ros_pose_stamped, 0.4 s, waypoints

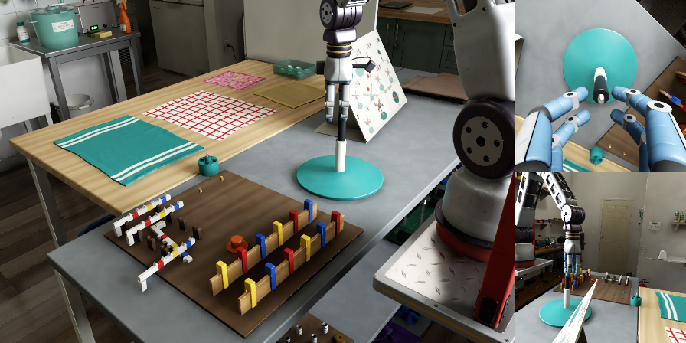R 671 -193 1055, -1 1 -100, -60 80 1, 31, tips 19 -24 146, 18 23 146, -18 22 147, -18 -23 146. Base. Camera 77 735 1499, 60 -63 -49, -74 -67 -4
pose: {position: {x: 0.6710, y: -0.1925, z: 1.0554}, orientation: {x: 0.319, y: -0.948, z: -0.005, w: 0.001}}
gripper: {position: 0.0310}
thumb: {thumb_x: 0.0189, thumb_y: -0.0235, thumb_z: 0.1462}
index: {index_x: 0.0184, index_y: 0.0234, index_z: 0.1462}
middle: {middle_x: -0.0184, middle_y: 0.0225, middle_z: 0.1467}
ring: {ring_x: -0.0184, ring_y: -0.0227, ring_z: 0.1461}
base: {forward: 0.0000, left: 0.0000, turn_left: 0.000}

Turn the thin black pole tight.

pose: {position: {x: 0.6667, y: -0.1886, z: 1.0554}, orientation: {x: 0.471, y: -0.882, z: -0.003, w: 0.002}}
gripper: {position: 0.0307}
thumb: {thumb_x: 0.0189, thumb_y: -0.0238, thumb_z: 0.1461}
index: {index_x: 0.0184, index_y: 0.0233, index_z: 0.1462}
middle: {middle_x: -0.0184, middle_y: 0.0228, middle_z: 0.1460}
ring: {ring_x: -0.0184, ring_y: -0.0229, ring_z: 0.1461}
base: {forward: 0.0000, left: -0.0002, turn_left: 0.000}
